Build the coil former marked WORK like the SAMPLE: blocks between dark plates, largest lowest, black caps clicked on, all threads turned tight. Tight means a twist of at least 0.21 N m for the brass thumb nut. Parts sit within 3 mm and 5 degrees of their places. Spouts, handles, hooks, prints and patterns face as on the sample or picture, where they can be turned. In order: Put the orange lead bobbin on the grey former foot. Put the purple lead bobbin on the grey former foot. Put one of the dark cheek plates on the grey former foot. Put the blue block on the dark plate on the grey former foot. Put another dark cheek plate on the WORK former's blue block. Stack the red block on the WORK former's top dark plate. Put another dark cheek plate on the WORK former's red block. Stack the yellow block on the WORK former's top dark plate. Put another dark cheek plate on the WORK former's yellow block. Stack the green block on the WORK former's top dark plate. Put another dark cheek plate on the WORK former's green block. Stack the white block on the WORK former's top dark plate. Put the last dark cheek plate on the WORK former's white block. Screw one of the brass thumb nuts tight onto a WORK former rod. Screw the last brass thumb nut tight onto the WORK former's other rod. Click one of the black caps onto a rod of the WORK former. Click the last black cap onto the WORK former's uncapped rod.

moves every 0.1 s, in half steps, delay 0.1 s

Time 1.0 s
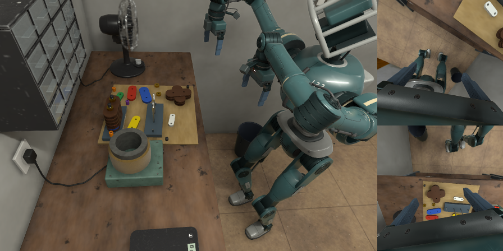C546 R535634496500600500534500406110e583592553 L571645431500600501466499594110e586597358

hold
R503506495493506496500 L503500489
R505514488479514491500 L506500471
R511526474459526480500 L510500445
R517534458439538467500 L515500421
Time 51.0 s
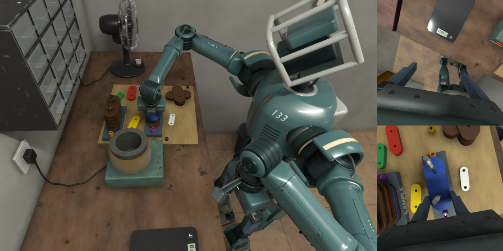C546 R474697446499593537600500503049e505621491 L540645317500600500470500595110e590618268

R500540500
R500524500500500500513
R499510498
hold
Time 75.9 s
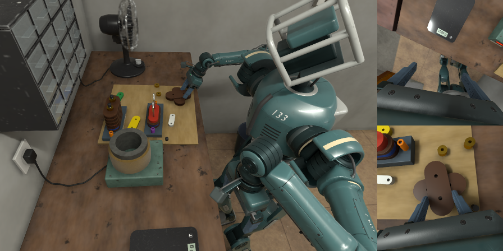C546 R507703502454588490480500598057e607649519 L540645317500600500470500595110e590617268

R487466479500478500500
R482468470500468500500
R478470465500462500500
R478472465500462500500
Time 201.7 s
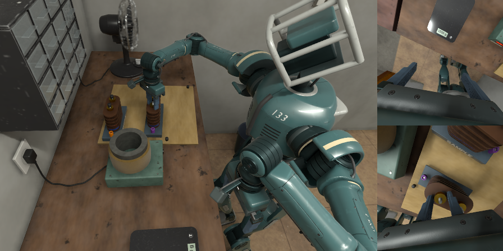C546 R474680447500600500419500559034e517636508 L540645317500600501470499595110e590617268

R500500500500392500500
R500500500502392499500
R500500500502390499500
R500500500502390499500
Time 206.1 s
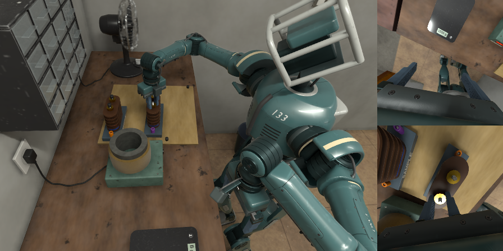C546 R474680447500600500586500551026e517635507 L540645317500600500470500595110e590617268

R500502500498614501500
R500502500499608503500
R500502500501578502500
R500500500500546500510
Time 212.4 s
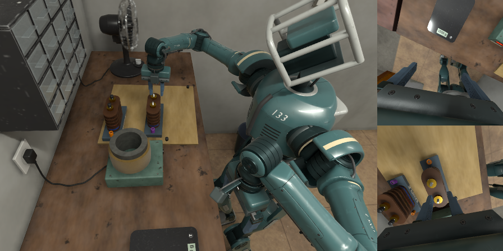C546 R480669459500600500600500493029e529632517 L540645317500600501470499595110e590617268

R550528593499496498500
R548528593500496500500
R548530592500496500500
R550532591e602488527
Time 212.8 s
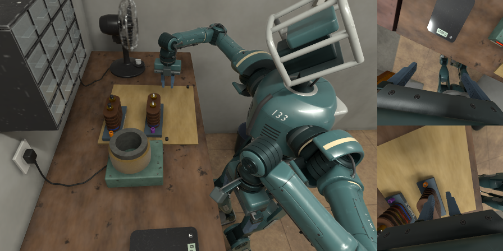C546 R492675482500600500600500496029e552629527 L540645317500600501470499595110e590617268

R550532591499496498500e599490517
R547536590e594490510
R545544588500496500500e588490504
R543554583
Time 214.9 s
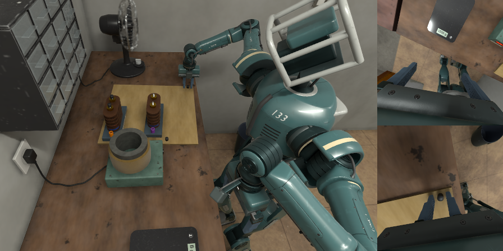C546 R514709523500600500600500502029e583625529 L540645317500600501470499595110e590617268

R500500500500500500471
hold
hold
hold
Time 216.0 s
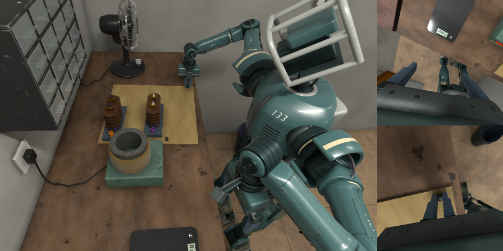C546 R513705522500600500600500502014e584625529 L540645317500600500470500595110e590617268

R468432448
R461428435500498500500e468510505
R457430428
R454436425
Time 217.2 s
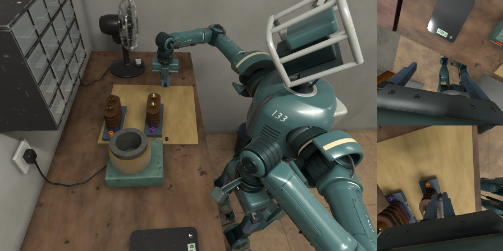C546 R482672471500600500600500503014e536632521 L540645317500600500470500595110e590617268

R449478416e413500447
R462498437e440504459
R477512463500500500500e466502475
R491512486
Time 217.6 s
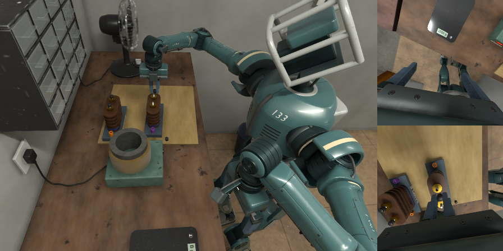C546 R474671457500600500600500502014e522632512 L540645317500600500470500595110e590618268

R497504497
hold
hold
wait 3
R500500513
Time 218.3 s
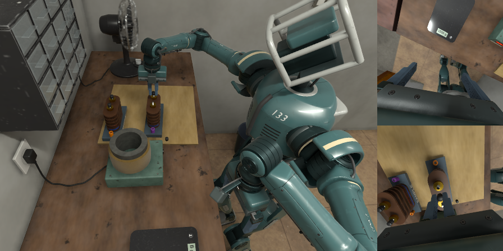C546 R474671457500600500600500503014e522632512 L540645317500600500470500595110e590617268

R498502526
R498508524
R498512513
R500514506
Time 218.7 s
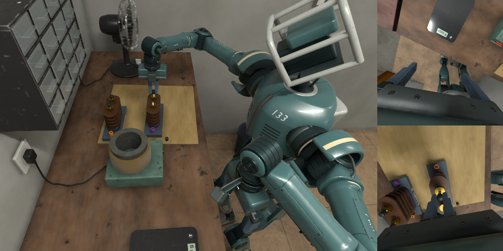C546 R473672461500600500600500502014e525632514 L540645317500600500470500595110e590617268

R501514502
R500510500
hold
R500502500
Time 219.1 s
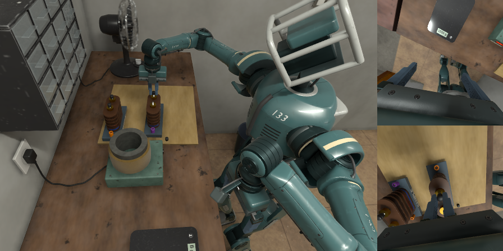C546 R473674461500600500600500503014e525633514 L540645317500600501470499595110e590617268

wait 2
R500506500
R500512500
R501514502
R501518502
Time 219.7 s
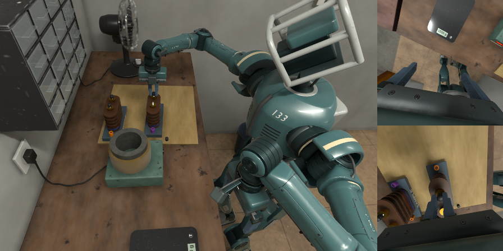C546 R473675461499600500600501502014e525633514 L540645317500600501470499595110e590617268

R500524500
R500528500
hold
R501528502
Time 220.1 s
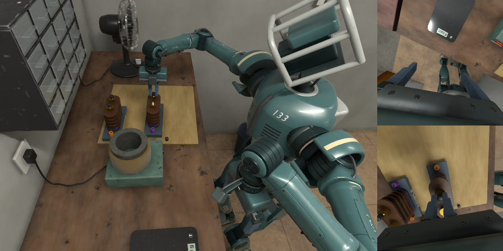C546 R473675461498600500600502502014e525633515 L540645317500600501470499595110e590617268

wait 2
R501520502
R501512502
R501504502
R501498502
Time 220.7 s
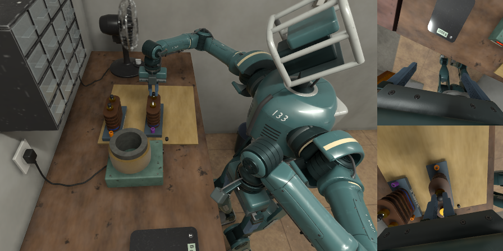C546 R473675461500600500600500503014e525633514 L540645317500600501470499595110e590618268

R501496502
hold
hold
R501498502500500500513
R501500502
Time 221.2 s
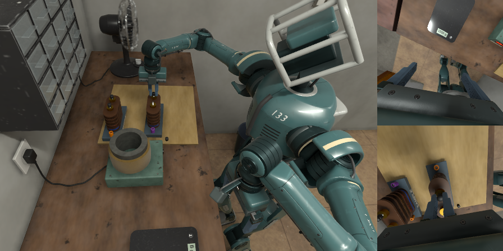C546 R473675461500600500600500502019e525633515 L540645317500600501470499595110e590617268

hold
hold
hold
hold
hold
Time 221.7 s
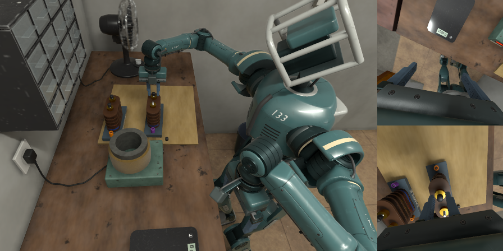C546 R474675461500600500600500502027e525633515 L540645317500600500470500595110e590617268

R500482500
R502466493500498500500
R516464465500494500500
R532472432502488499503
R540488413502486499500
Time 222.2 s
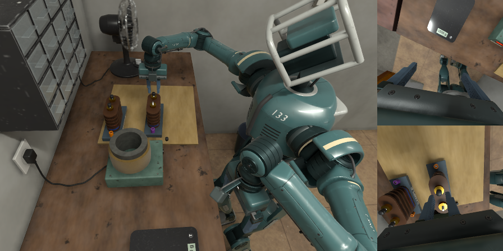C546 R477669454500600500600500507030e521632511 L540645317500600500470500595110e590617268

R541508408500488500500
R538536413500488500500
R533560423500486500500e467514465
R526580440500486500500
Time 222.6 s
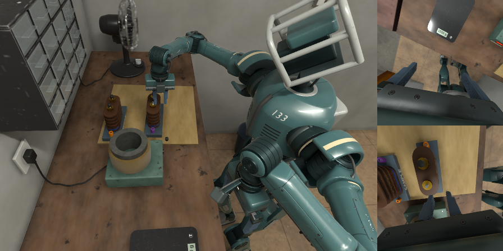C546 R484673437500600501599500515030e513634503 L540645317500600500470500595110e589618268

R519590456498488501500
R514596468497488499500
R510594473500488500500
R508574480500492500500
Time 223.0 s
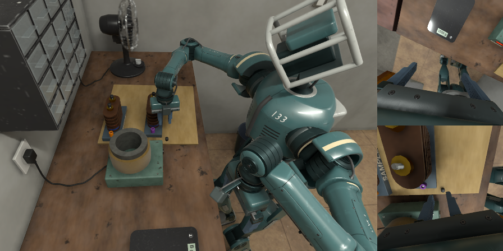C546 R489695427500600500597500526030e510642499 L540645317500600500470500596110e589618268

R506548487500494500500
R503524495
hold
hold
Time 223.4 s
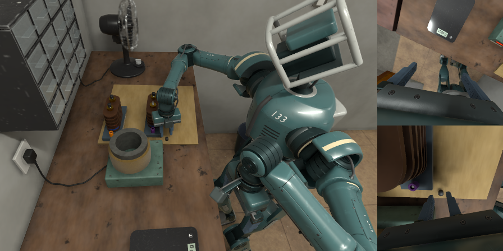C546 R490702426500600500596500528030e510644498 L540645317500600500470500595110e589618268

hold
R500500500
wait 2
R502514499
R506526498
R504532499
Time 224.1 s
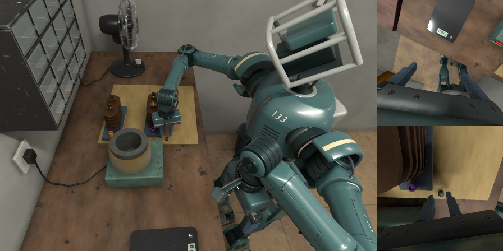C546 R490705425500600500596500528030e510646498 L540645317500600501470499595110e589618268

R502528499
R500518500
hold
hold
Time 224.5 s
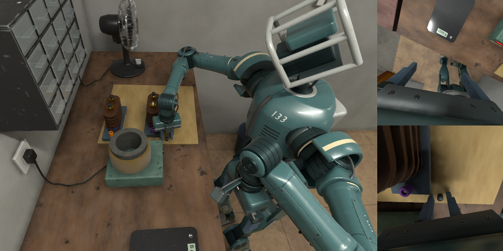C546 R490709425500600500596500528030e510647498 L540645317500600500470500595110e589618268

R500500500500500500470
hold
hold
hold
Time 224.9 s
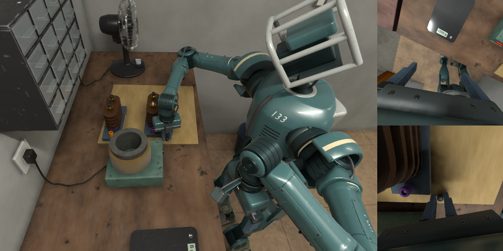C546 R490709425500600500596500528014e510647498 L540645317500600500470500595110e589618268

hold
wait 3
R500484500
R500466500
R494442508
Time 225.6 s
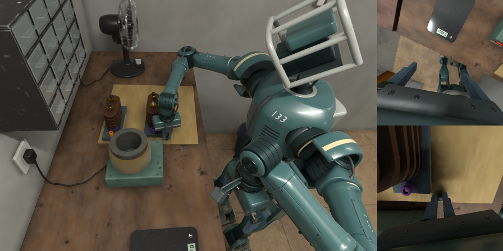C546 R490705425500600500596500528014e510646498 L540645317500600500470500595110e589618268

R487422517
R479412526
R475412532
R471412533
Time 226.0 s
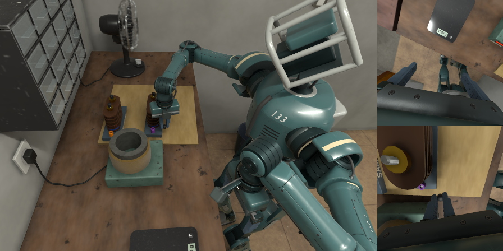C546 R485685431500600500596500528014e511639501 L540645317500600501470499595110e589618268

R470414536
R465424541500500500500
R460440545
R465470539
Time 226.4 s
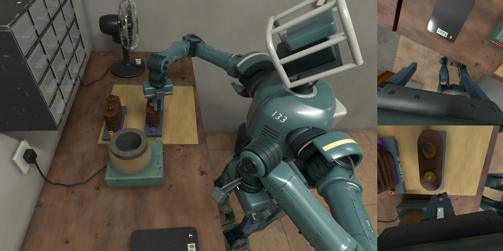C546 R479671439500600500596500528014e513634503 L540645317500600501470499595110e589618268

R474496530
R486506515
hold
hold
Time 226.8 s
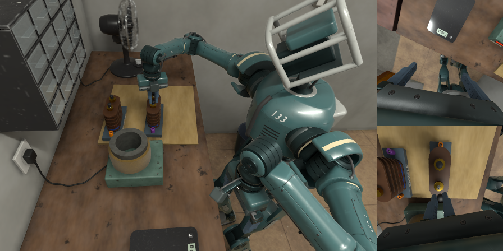C546 R475671443500600500596500528014e514634504 L540645317500600500470499595110e589618268

hold
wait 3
R498502513
R493504523
R492508522
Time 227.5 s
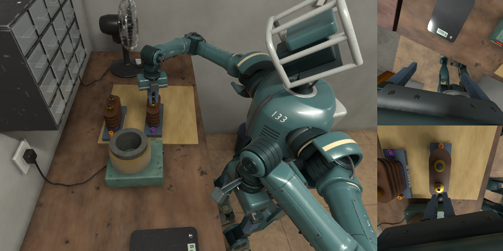C546 R474671446500600500596500528014e515634506 L540645317500600500470500595110e589618268

R496512512
R499514504e504496505
R501514502
R500514500
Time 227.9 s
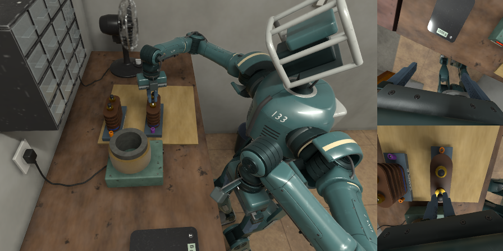C546 R474673447499600500596501528014e517633507 L540645317500600501470499595110e589618268

hold
hold
R502516499499516498500
R502506499498526501500
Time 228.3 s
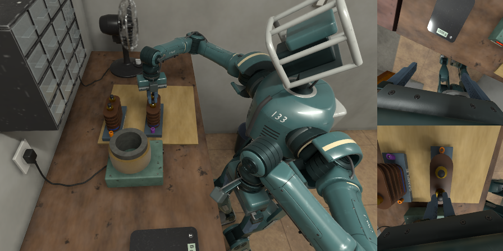C546 R474674447500600500597500524014e517634507 L540645317500600500470500596110e589618268

R501506497500506500500
R499508498499482498500
R499508498499480498500
hold
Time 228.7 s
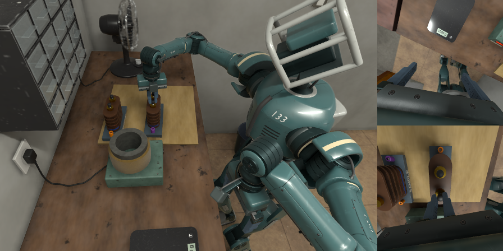C546 R474674447500600500596500527014e517634507 L540645317500600500470499596110e589618268

hold
R502512499
R502518499
R501522497
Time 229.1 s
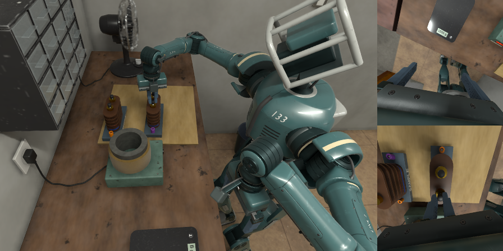C546 R474674447499600500596501528014e517634507 L540645317500600501470499595110e589618268

R501526497
R501530497
R501534497
hold
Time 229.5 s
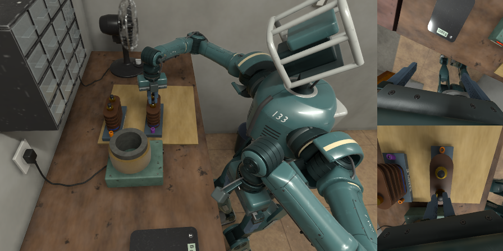C546 R474675447498600500596502528014e517634507 L540645317500600501470499595110e589618268

hold
hold
R501522497
R501514497
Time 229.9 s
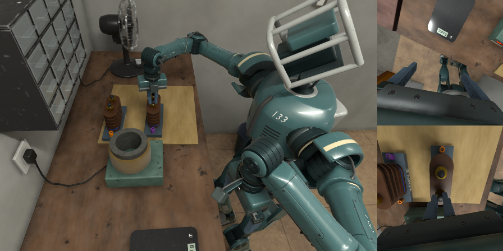C546 R474675447499600500596501528014e517634507 L540645317500600501470499595110e589618268

R501504497
R501496497
hold
hold
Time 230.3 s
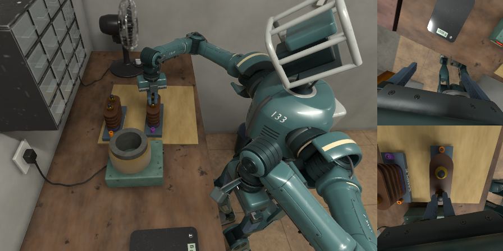C546 R474675447500600500596500528014e517635507 L540645317500600500470500595110e589618268

hold
hold
R501496497500500500513
R501498497
R500500500
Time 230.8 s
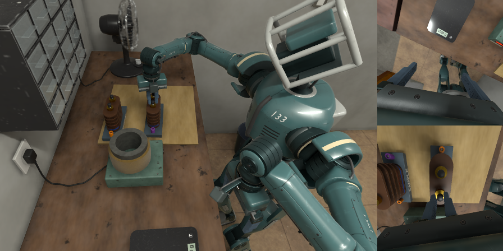C546 R474675447500600500596500528027e517634507 L540645317500600500470499595110e589618268

hold
hold
hold
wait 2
R500480500
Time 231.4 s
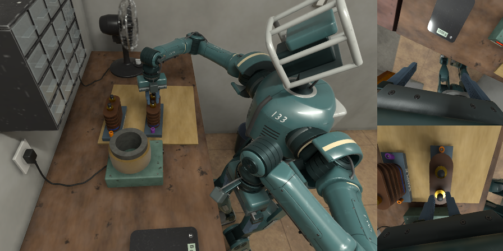C546 R474675447500600500596500528027e517634507 L540645317500600500470500595110e589618268

R504458501500500500533
R525440500
R549434502
R577442504
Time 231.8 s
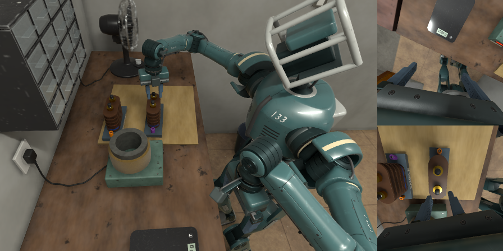C546 R481662447499600500596501528052e518631508 L540645317500600501470499595110e589618268

R592460505
R580476505
R556484502
R530492501
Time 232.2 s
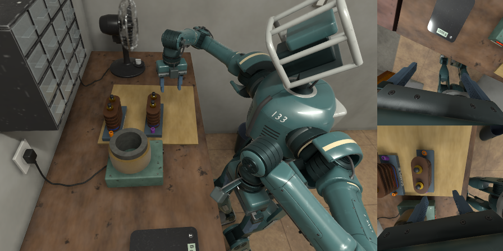C546 R496656448499600500596501528060e523629512 L540645317500600501470499595110e589618268

hold
hold
hold
hold
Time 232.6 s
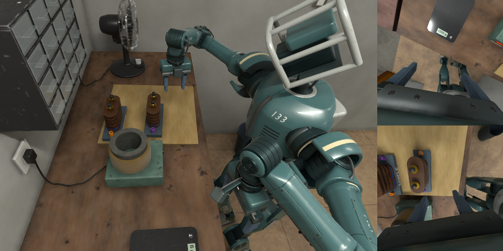C546 R496656448500600500596500528060e523629513 L540645317500600500470500595110e589618268

hold
hold
hold
hold
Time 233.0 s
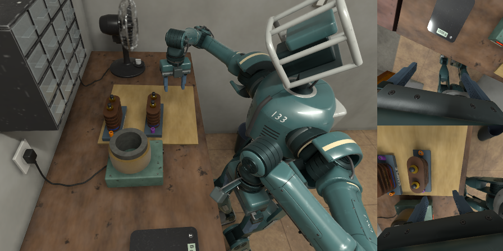C546 R496656448500600500596500528060e523629513 L540645317500600500470500595110e589618268

hold
hold
hold
hold
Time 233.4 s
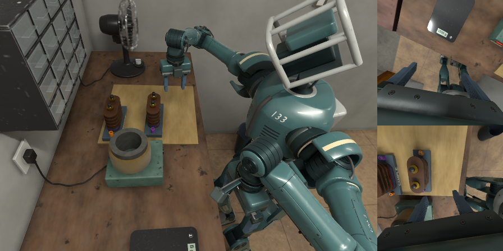C546 R496656448500600500596500528060e523629513 L540645317500600500470500595110e589618268

done
